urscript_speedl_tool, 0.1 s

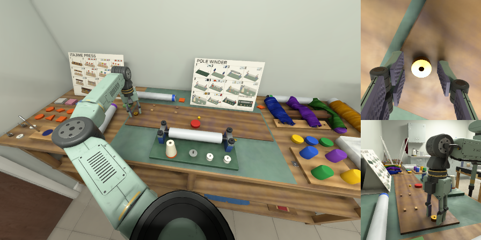R -284 498 570, 0 100 0, 93 0 37, 44. Base. Head 2 45. Camera 530, 0 71 71, 100 0 0

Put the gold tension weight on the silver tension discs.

speedl(in_tool([0.000, 0.000, 0.000, 0.00, 0.00, 0.00]), a=5)
rq_move(162)
set_base([0.000, 0.000, 0.00])
set_head([0.00, 0.00])
